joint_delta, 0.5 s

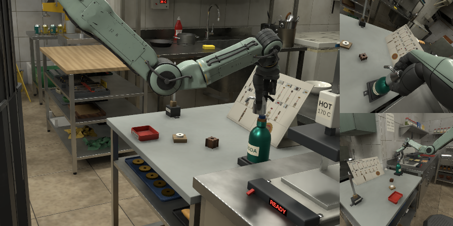R joints -7 40 74 31 -91 -52, 732 191 253, 1 0 -100, 42 91 0, 37, tips 19 29 148, 31 85 149, 8 85 149, -13 52 67. Torso joints 753. Base. Camera 256 -1158 663, 11 94 -31, 99 -10 4

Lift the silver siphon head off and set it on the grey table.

R519329747476459594485t505542483i497476493m499477491r500500500 B500500500
